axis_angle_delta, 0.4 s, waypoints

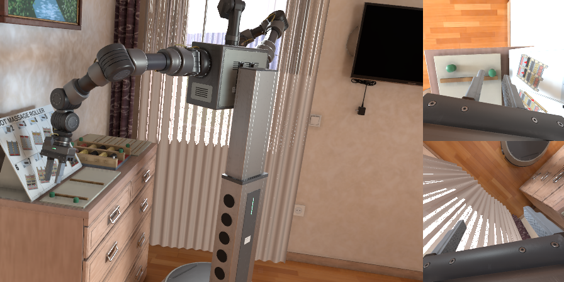R 345 -451 347, 0 0 -100, 0 100 0, 110. L 182 773 75, -9 26 -96, 95 33 0, 34. Base. Camera -1060 1475 601, 60 -76 -24, -76 -64 11

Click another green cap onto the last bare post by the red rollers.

right position: -0.1 0.0 0.0
left position: 0.0 0.0 -0.7; rotation: 0.82 -0.55 0.17 0.2
base: 0.0 0.0 0.0
